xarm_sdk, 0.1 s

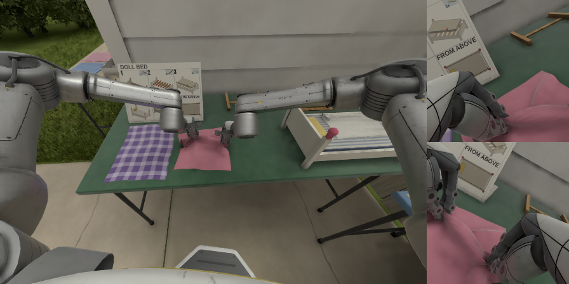R 611 8 44, 1 16 -99, 99 15 3, 0, tips 18 49 132, 25 58 135, 6 55 134, -11 51 131. L 632 151 41, 6 -20 -98, -99 -15 -3, 0, tips 17 -44 135, 26 -57 136, 7 -57 136, -11 -51 131. Base. Head 6 48. Camera 135 9 570, 66 7 -75, 11 -99 0
right.set_servo_cartesian([611.1, 8.1, 43.5, 178.1, -9.0, 99.2])
right.set_gripper_position(0)
right.move_thumb(18.5, 48.9, 131.7)
right.move_index(24.9, 57.7, 135.4)
right.move_middle(5.7, 54.8, 134.5)
right.move_ring(-11.3, 51.2, 131.2)
left.set_servo_cartesian([632.1, 150.6, 41.4, -178.4, -12.0, -81.6])
left.set_gripper_position(0)
left.move_thumb(17.4, -43.9, 135.2)
left.move_index(26.2, -57.0, 136.2)
left.move_middle(6.9, -57.2, 135.7)
left.move_ring(-11.3, -51.1, 131.0)
base.move(0.0, 0.0, 0.0)
head.move(6.0, 48.0)

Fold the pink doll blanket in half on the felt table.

right.set_servo_cartesian([611.1, 8.0, 43.6, 178.0, -9.0, 99.2])
right.move_thumb(21.5, 75.0, 117.7)
right.move_index(20.8, 38.7, 125.9)
right.move_middle(5.7, 46.0, 129.7)
right.move_ring(-11.3, 51.9, 131.2)
left.set_servo_cartesian([633.3, 150.2, 35.4, -178.4, -12.0, -81.6])
left.set_gripper_position(3)
left.move_thumb(19.3, -64.7, 127.4)
left.move_index(22.8, -45.0, 131.4)
left.move_middle(6.3, -50.6, 132.7)
left.move_ring(-11.3, -51.0, 131.0)
base.move(0.0, 0.2, 0.0)
